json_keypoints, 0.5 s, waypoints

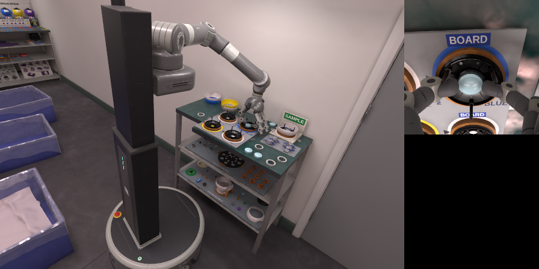R 586 -85 30, -10 -2 -99, 11 -99 1, 32, tips 0 -30 158, 30 111 167, 0 25 160, -30 110 168. Base. Camera -406 -824 674, 55 65 -53, 79 -60 9
{"arm": {"points": [598.2, -82.6, 149.0, 582.8, -58.9, 29.5, 588.5, -110.3, 29.8], "thumb": [0.0, -30.2, 157.9], "index": [30.3, 111.0, 167.4], "middle": [0.0, 24.8, 160.3], "ring": [-30.3, 110.0, 167.8]}, "base": [0.0, 0.0, 0.000]}

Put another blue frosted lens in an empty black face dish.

{"arm": {"points": [584.4, -100.4, 174.2, 570.7, -71.4, 54.6, 574.9, -131.8, 54.8], "thumb": [0.0, -33.8, 157.9], "index": [30.3, 120.2, 160.2], "middle": [0.0, 30.0, 160.2], "ring": [-30.3, 120.2, 160.7]}, "base": [0.1, 0.0, 0.000]}
